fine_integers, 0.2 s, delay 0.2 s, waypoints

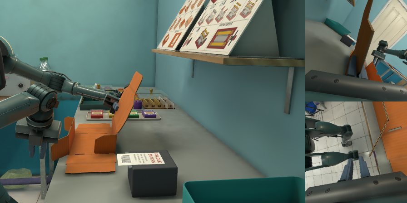R 293 -180 35, -16 43 -89, 98 -2 -18, 18. L 550 92 108, -1 -100 -1, -91 1 41, 2. Base. Camera 460 -1040 361, 19 96 -19, 98 -19 4
29301,-17993,3508,-19590,-18461,-2591,1779,55025,9197,10764,13773,-9087,8837,246,0,0,0

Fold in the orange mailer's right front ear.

35079,-17705,3432,-19609,-18508,-2726,3973,54875,9160,9923,14005,-9127,8670,0,37,-54,-7
